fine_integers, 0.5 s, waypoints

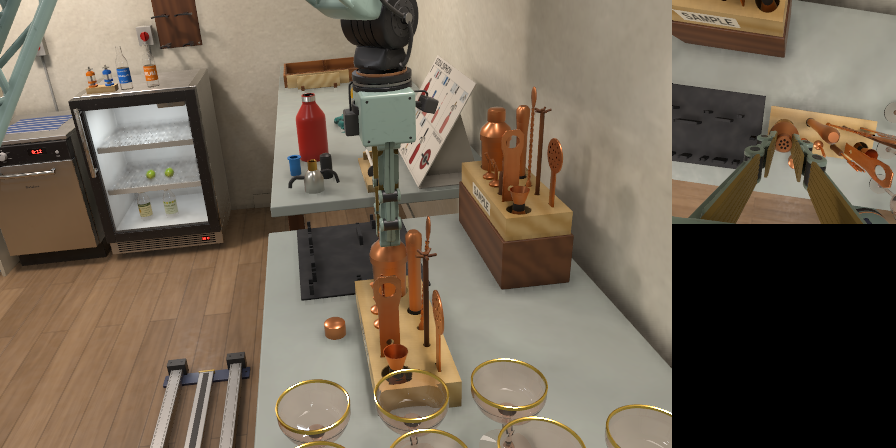R 812 17 169, 0 1 -100, -66 -75 0, 28. Camera 123 -583 613, 62 66 -43, 69 -71 -8
81164,1654,16918,-29348,11032,114,2796

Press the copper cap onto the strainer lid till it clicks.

81076,1615,16722,-29359,11036,163,5226
